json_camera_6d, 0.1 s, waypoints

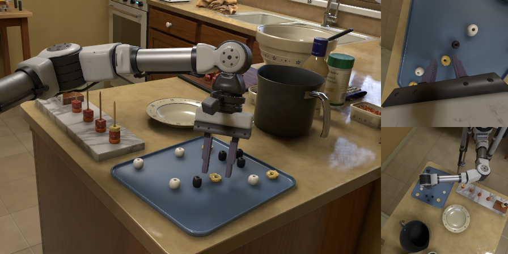R 54 85 874, -13 98 15, -97 -16 19, 37. Camera 466, 7 -91 -41
{"arm": {"position": [0.054, 0.085, 0.874], "rotation": [-0.213, 0.116, -0.970, -0.968, -0.162, 0.193], "gripper": 0.037}}

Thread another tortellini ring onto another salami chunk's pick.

{"arm": {"position": [0.053, 0.093, 0.878], "rotation": [-0.212, 0.116, -0.970, -0.968, -0.162, 0.192], "gripper": 0.037}}
